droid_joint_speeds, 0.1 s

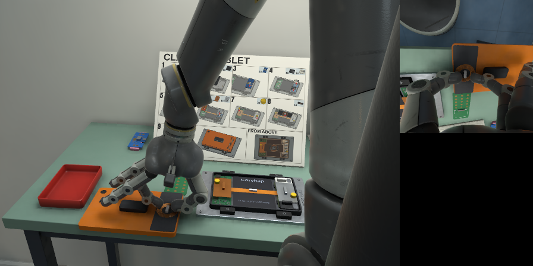R joints 5 9 12 133 0 39 -75, 447 80 20, 7 14 -99, 45 88 15, 16, tips 0 -21 158, 30 122 159, 0 18 161, -30 124 157. Torso joints 666. Base. Camera -76 219 476, 82 -33 -46, -37 -93 2

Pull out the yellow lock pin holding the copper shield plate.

[0.02, -0.16, 0.00, -0.04, -0.06, 0.24, -0.07, 0.90, 0.000, 0.000, 0.000, 0.000, 0.000, 0.000, 0.000, 0.000, 0.000, 0.000, 0.000, 0.000, 0.000, 0.000, 0.000, 0.00]
